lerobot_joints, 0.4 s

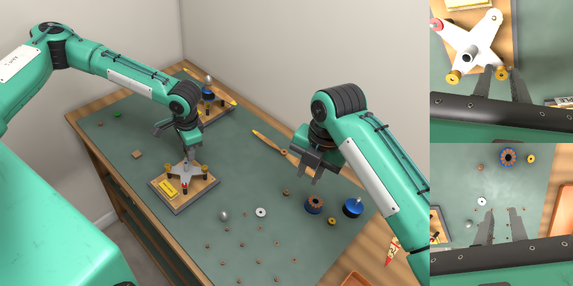R joints 83 48 -74 107 89 -102 59, 563 -238 216, -1 0 -100, -2 -100 0, 25. L joints 87 33 -99 109 84 -81 50, 525 101 87, 0 0 -100, 45 89 0, 29. Torso joints 679. Base. Camera 109 -305 769, 54 40 -74, 61 -79 1
{"right_j1.pos": 83.3, "right_j2.pos": 48.0, "right_j3.pos": -74.2, "right_j4.pos": 106.8, "right_j5.pos": 88.9, "right_j6.pos": -101.9, "right_j7.pos": 59.5, "right_grip.pos": 22, "left_j1.pos": 87.3, "left_j2.pos": 33.0, "left_j3.pos": -99.3, "left_j4.pos": 108.8, "left_j5.pos": 84.2, "left_j6.pos": -80.6, "left_j7.pos": 49.7, "left_grip.pos": 26, "t1.pos": 679.2, "forward.pos": 0.0, "left.pos": 0.0, "turn_left.pos": 0.0}

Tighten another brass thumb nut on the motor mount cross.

{"right_j1.pos": 83.4, "right_j2.pos": 47.9, "right_j3.pos": -74.1, "right_j4.pos": 106.8, "right_j5.pos": 88.9, "right_j6.pos": -102.0, "right_j7.pos": 59.5, "right_grip.pos": 22, "left_j1.pos": 86.8, "left_j2.pos": 33.2, "left_j3.pos": -98.5, "left_j4.pos": 109.0, "left_j5.pos": 84.0, "left_j6.pos": -81.2, "left_j7.pos": 101.9, "left_grip.pos": 26, "t1.pos": 677.8, "forward.pos": 0.0, "left.pos": -0.1, "turn_left.pos": 0.0}
